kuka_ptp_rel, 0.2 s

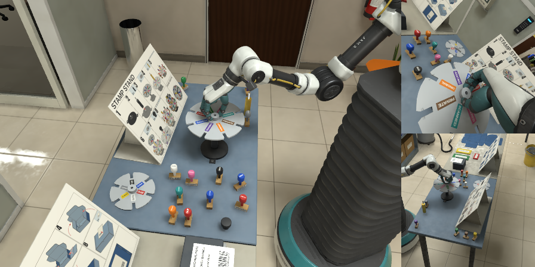R joints 27 5 90 4 -80 2, 574 -266 172, 0 0 -100, 100 -4 0, 20, tips 15 29 124, 25 65 125, 6 62 125, -10 43 56, -22 41 51. Torso joints 445. Base. Camera 855 491 888, -20 -68 -71, -95 30 -1

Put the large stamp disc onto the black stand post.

PTP_REL {A1 -0.31, A2 -1.07, A3 -1.35, A4 -0.85, A5 1.49, A6 -0.36}
GRIP(4.9)
SET_thumb({thumb_x 0.3, thumb_y 0.9, thumb_z -0.9})
